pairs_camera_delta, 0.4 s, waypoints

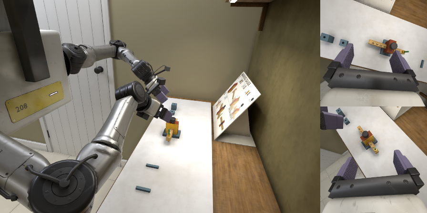R -7 25 713, 50 36 79, 74 30 -60, 94. L 23 -55 923, 66 71 25, -10 41 -91, 94. Base. Camera 526, 3 -91 -42

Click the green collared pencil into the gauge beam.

R: position x=+0 y=+0 z=+0 | L: position x=+0 y=-1 z=+0 | base forward=+0 left=+0 turn_left=+0.0
